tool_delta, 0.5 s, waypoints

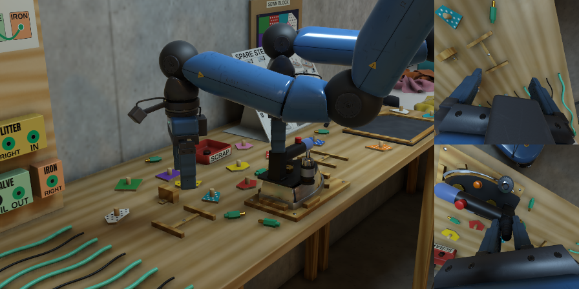R 126 380 1092, 0 100 0, -5 0 -100, 25. L -72 395 973, 0 100 0, 19 0 -98, 94. Base. Camera 536, -1 33 95, 100 2 0

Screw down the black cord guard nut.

R500501499500500628490 L501500499500500500500 B500500500
